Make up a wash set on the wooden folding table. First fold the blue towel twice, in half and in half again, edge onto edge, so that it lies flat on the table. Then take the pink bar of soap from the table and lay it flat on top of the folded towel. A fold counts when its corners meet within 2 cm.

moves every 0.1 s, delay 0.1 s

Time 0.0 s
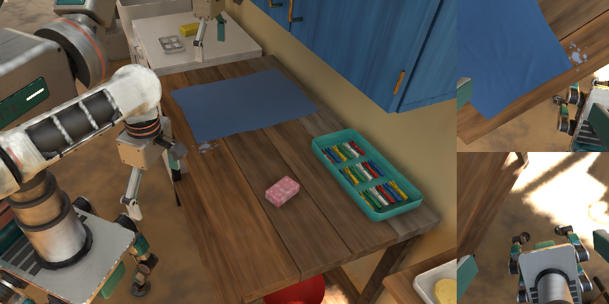C543 R461649373500600500459500409144e406584309 L487630502500600500459500409144e415562545

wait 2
L500502501500499500500
L500504502499498499500e501508507
L501507504498497499500e501516513
L502510505498496498500e502524519
L503514505497495497500e504530521
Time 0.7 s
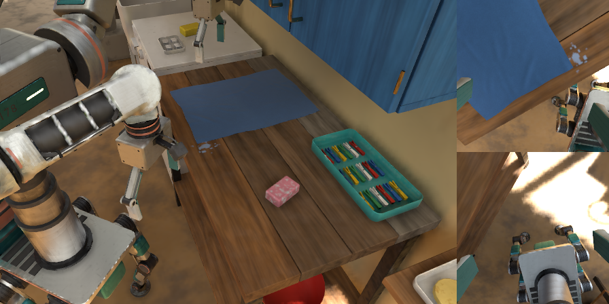C543 R461649372500600500459500409144e406584309 L488631502501600499461500408144e415564547

L504517502497494496500e505537524
L506519500496494495500e508543525
L508520496495493494500e511550525
L511521491494493494500e514555523
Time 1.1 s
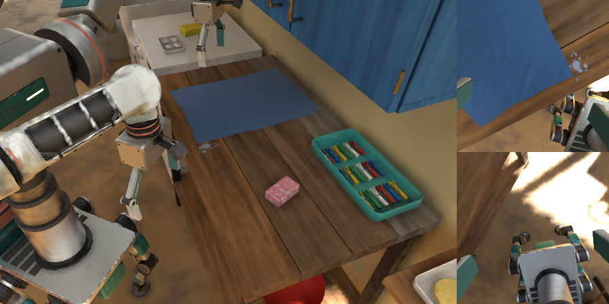C543 R461649372500600500459500409144e406584309 L488636503504600496466498406144e417576555

L513521486494492493500e518559519
L515519480493492492500e522562514
L518516474492492490500e524563509
L519512468491493489500e527562503
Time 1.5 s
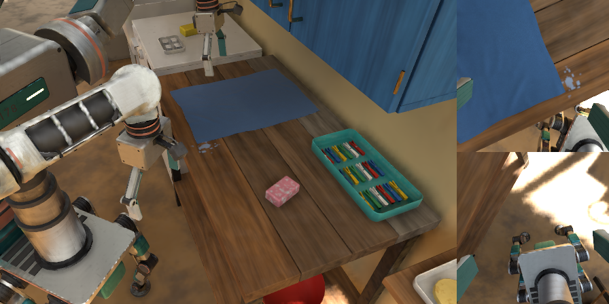C543 R461649372500600500459500409144e406584309 L493643500513599490475493403144e422594561

L519508463491493489500e530559497
L519503459491494489500e532554491
L518498458490494489500
L517494458490495489500
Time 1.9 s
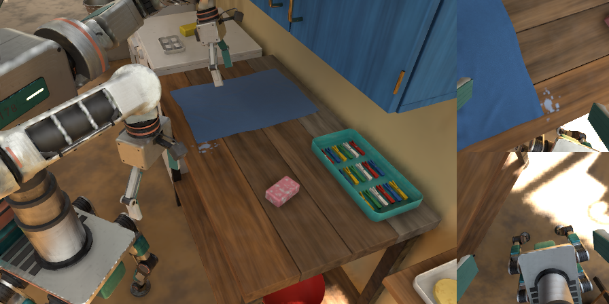C543 R461649373500600500459500409144e406584309 L499647488526595482481486403144e432614561

L514490460490495490500
L512489462491496491500
L510489467492496493500
L507490474493497494500e518519485
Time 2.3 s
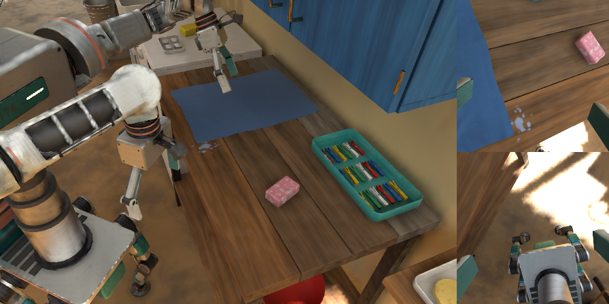C543 R461649373500600500459500409144e406584309 L504644475538589473485478404144e441627556

L505491481494498495500
L503494488
hold
hold
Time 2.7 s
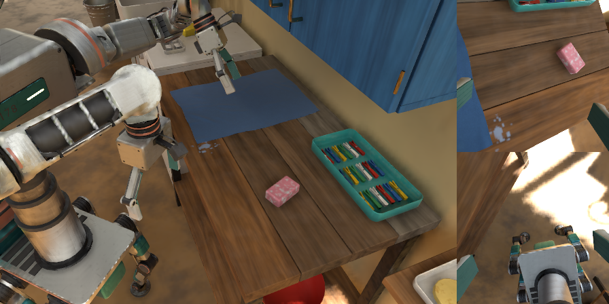C543 R461649372500600500459500409144e406585309 L506641468544584469486472405144e446632552

hold
L506501489501497502460e520508481
L512500478502493504460e538511462
L519501466504490506460e549506450
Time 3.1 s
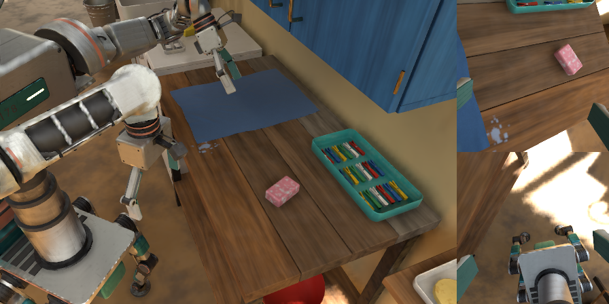C543 R461649373500600500459500409144e406584309 L506641467545584468486472405144e448633551

L524508457504486508475e549497446
L526516453504484509500e546492442
L526523453505481510500e541492441
L526527455507481509500
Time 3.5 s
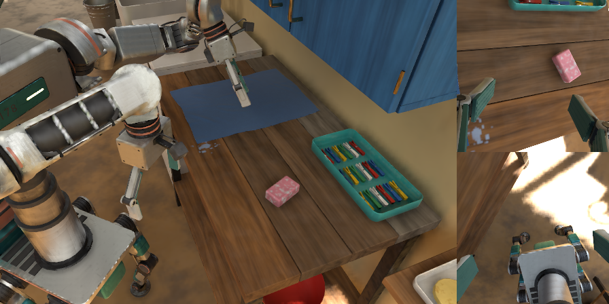C543 R461649373500600500459500409144e406584309 L513643455540589478503475403100e464634533

L524529457508480508500
L522531458508480506500e526482445
L523534457506479505500e521486447
L525538456505479505500
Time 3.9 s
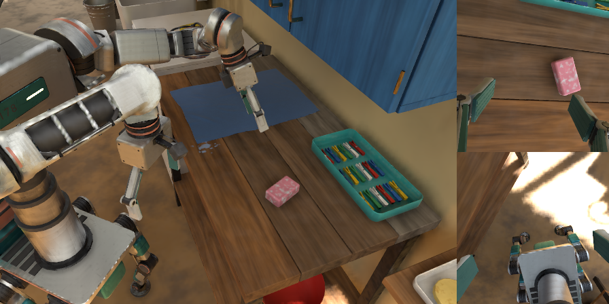C543 R461649373500600500459500409144e406584309 L522652440533594494527485405100e475630514

L526540456504479505500
L525540456505479505500
L524540457506480505500
L522538460505481504500
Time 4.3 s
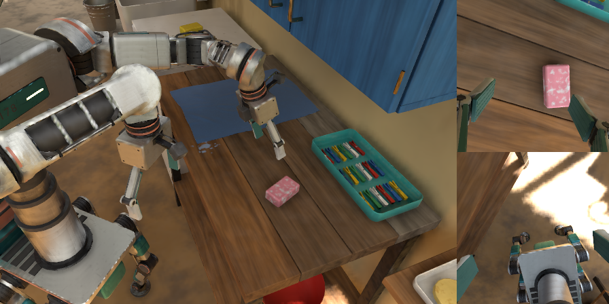C543 R461649373500600500459500409144e406584309 L530664426527596508549493413100e481628494

L519534466504484502500
L515527473502488500500
L509518483
L504510492499496499500
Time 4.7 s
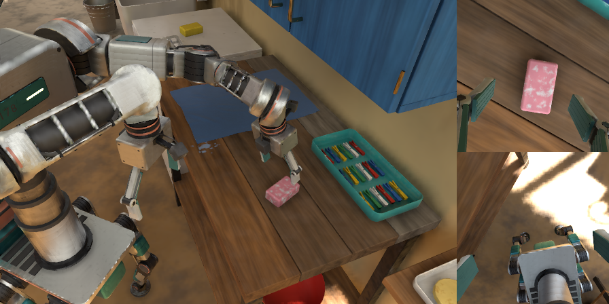C543 R461649372500600500459500409144e406584309 L537675414520596519565501424100e482629473

hold
hold
hold
L502514501500501500500
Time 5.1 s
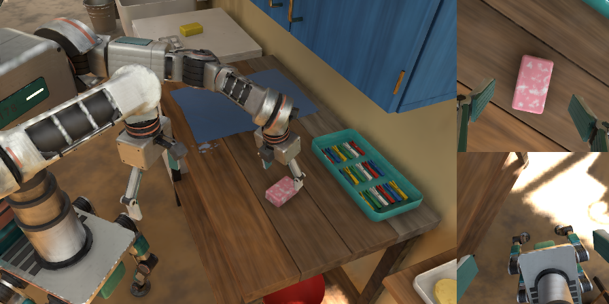C543 R461649373500600500459500409144e406584309 L538677412520596519568500427100e481630470

L503528502e498520500
L504539504
L505540504
L504533503
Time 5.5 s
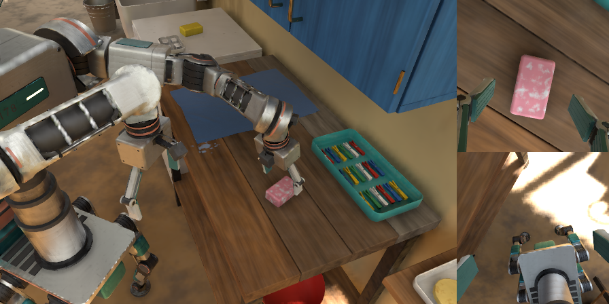C543 R461649373500600500459500409144e406584309 L539684412520596519568500426100e481635470

L503526503
L502517501
L501509501
hold
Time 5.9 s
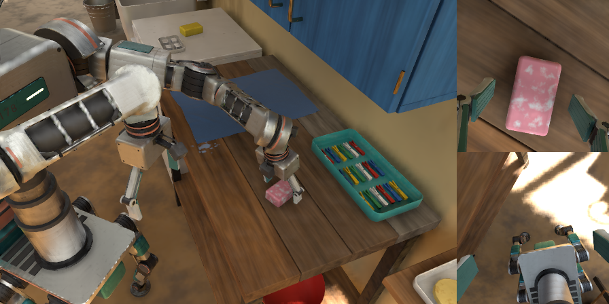C543 R461649373500600500459500409144e406584309 L540694413520596519567500426100e480640471

hold
L500500500
hold
L500500500500500500460
L500500500500500500460
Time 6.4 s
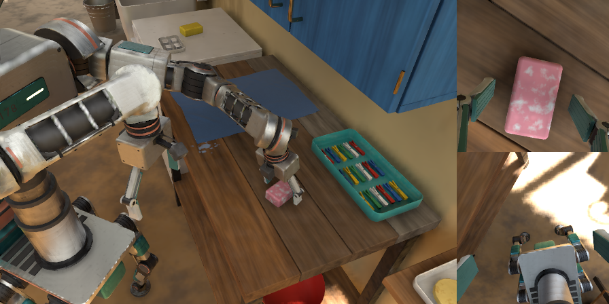C543 R461649373500600500459500409144e406584309 L540695414521596519567500426100e480640471

L500500500500500500460
hold
L500500500500500500460
L500500500500500500480
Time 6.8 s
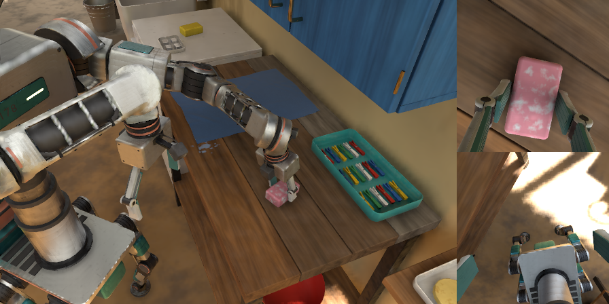C543 R461649373500600500459500409144e406584309 L540695414521596519567500426055e480640471

hold
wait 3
L502488508
L505478518
L510472535
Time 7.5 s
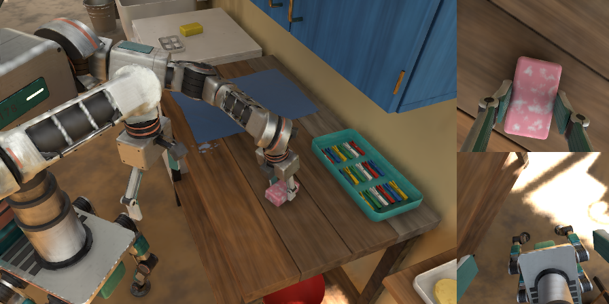C543 R461649372500600500459500409144e406584309 L540694414521596519567500426055e480640471

L513476550
L515485560
L516492564
L517497565
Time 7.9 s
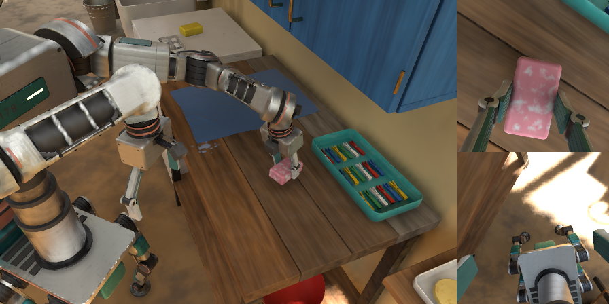C543 R461649372500600500459500409144e406584309 L545686430521596518567499426055e481637483

L517499566
L517499566
L517500566
L517500566
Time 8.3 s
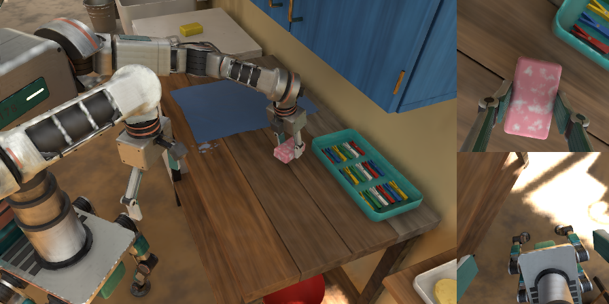C543 R461649372500600500459500409144e406584309 L549686449521596518567500426055e479637498

L517501565501499500500
L515505559
L512510549
L509515536
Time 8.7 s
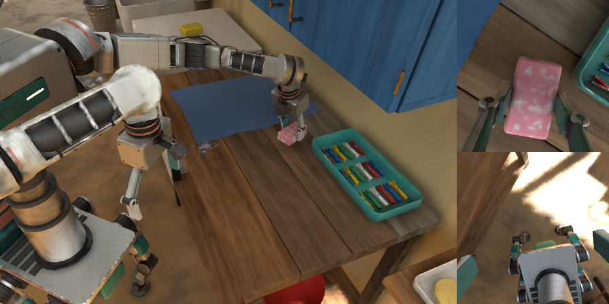C543 R461649373500600500459500409144e406584309 L555687473520596519568500427055e476637509

L506518524
L504518515
L502515509
L501510505
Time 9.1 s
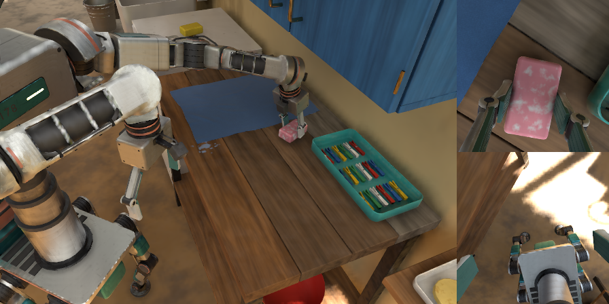C543 R461649373500600500459500409144e406584309 L557693481520596519568500427055e474639514

hold
hold
hold
L500500500499500500530
hold
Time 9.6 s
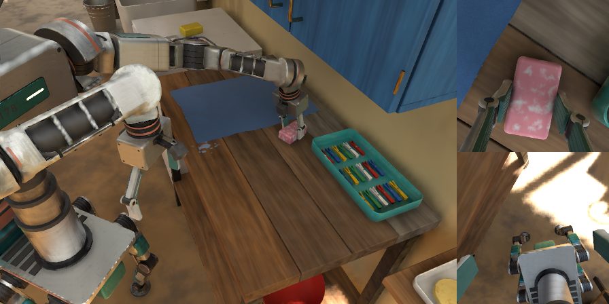C543 R461649373500600500459500409144e406584309 L558695482520596519568500427055e473640514

hold
hold
hold
hold
L499499500
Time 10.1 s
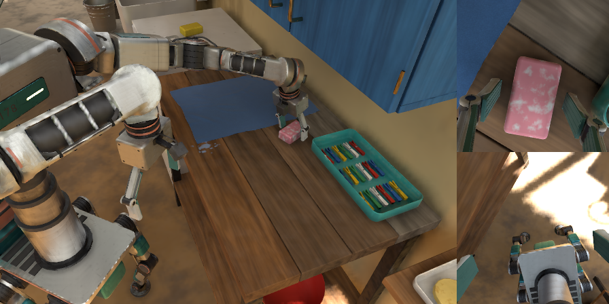C543 R461649373500600500459500409144e406584309 L558695482520596518568500427085e473640514

L499493500
L498486499
L498478498
L497472497
L497468497
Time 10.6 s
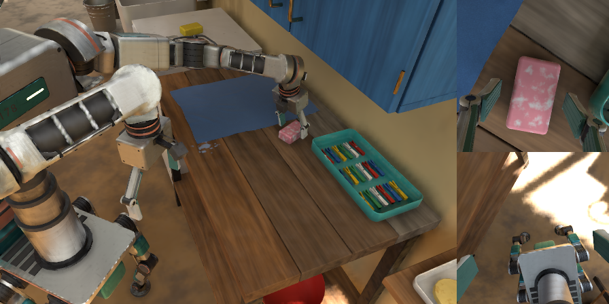C543 R461649373500600500459500409144e406584309 L557691482520596518568500427085e473639515

L497468497
L498476498
hold
hold
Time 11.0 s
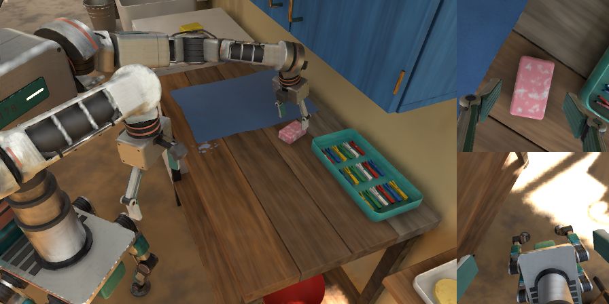C543 R461649373500600500459500409144e406584309 L556681481521596518568499427085e474635515

hold
hold
Re498494502
Re495487504
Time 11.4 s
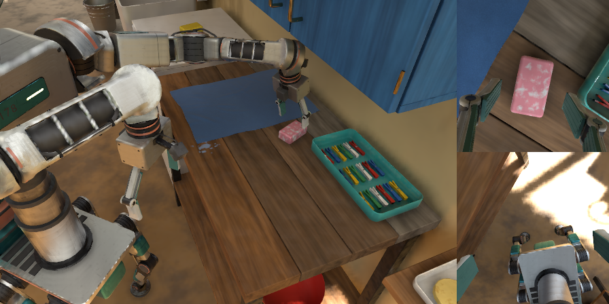C543 R461649373500600500459500409144e406584309 L556680481520596518568500427085e474634515

Re492478508
Re490474510
R501501504501502500460 L501498501501501500460
R503504517505508499460 L504496506502502499460
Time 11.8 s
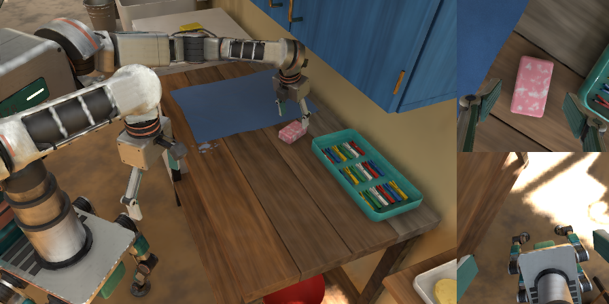C543 R461649373500600500459500409144e404579311 L556680481520596518568500427085e474634515

R506508530509514499460 L509495511502503497460
R508511540511519500500 L512494515502504496460
R508512545512521500460 L513494517502504496476
R508512546513521501460 L513494517502504497500
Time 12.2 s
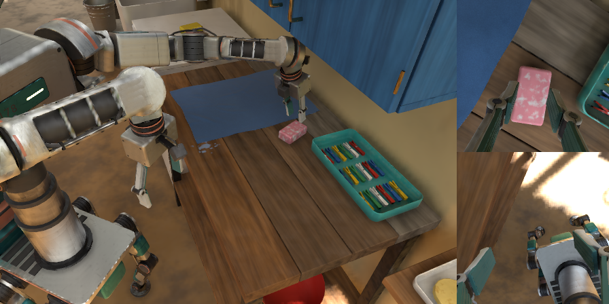C543 R463652382501600509446508416104e406580313 L559678484524595520565499424037e474634515

R508512547513521501460 L514496517502504498500
R509513547513521501460 L515496517501504498500
R509513548513521501467 L515497519500504498500
R509514548513521502500 L515498519500504498500
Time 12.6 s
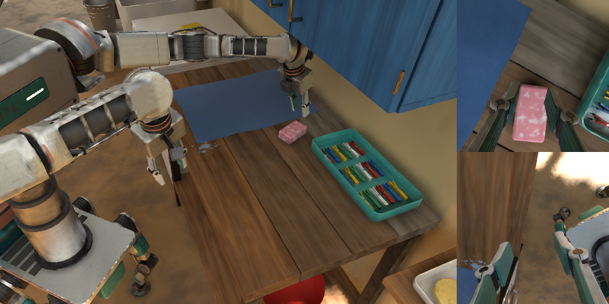C543 R466656397503598522427517434053e411587316 L563677490527594520562499421035e474634516

R509513547513521502500 L514498520500503497500
R509514546514521502500 L514499518500503496500
R509513546514521501500 L514499519500503495500
R508514546515520501500 L514500519500503495500
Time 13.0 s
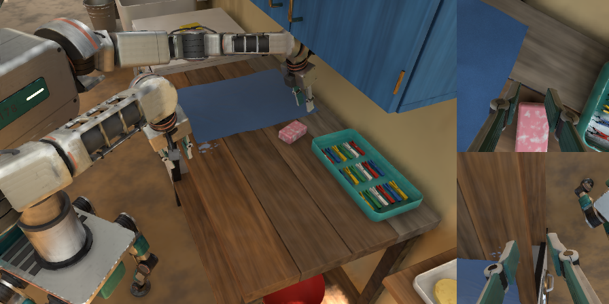C543 R469661413508594535413523456040e415595321 L568676496530593519559497419035e473633517

R508514546515520501500 L514501518501503495500
R509515546515519502500e509524512 L515503519502503496500
R509516547516519502500 L515503518
R509516546516519502500 L515504519502502498500
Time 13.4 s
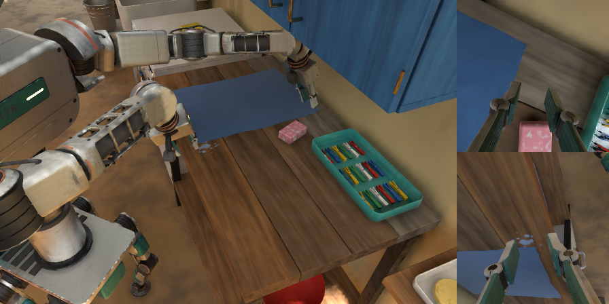C543 R471665426514588545406526478040e419603324 L572677501535592519556495417035e472634519

R508517546517519503500 L515504518502502499500
R508517544518518503500 L514505517503502499500
R508518544518516503500 L514506517503502499500
R508518542519515503500 L513508516503502498500
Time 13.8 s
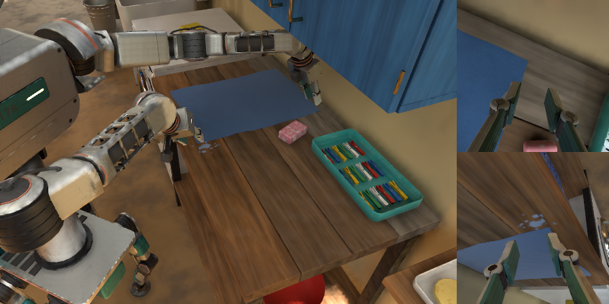C543 R474671443523578558403524506040e421612329 L577678508537591520554497416035e473634518

R507519541520514503500 L513508517502502498500
R507520540521514503500 L512509516502502498500
R507521539521513503500 L512510515502502499500
R507521538522512503500 L512511514502502499500
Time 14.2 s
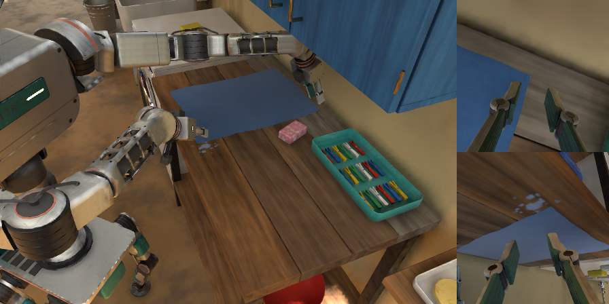C543 R476677457530565570405517526040e423625334 L582681514539590521552498414035e474634516

R507522537522511503500 L511512513502501499500
R506523535521510503500 L510513512502501498500
R505521529518509503500 L508512509502501498500
R504515519512506502500 L505508506502501499500
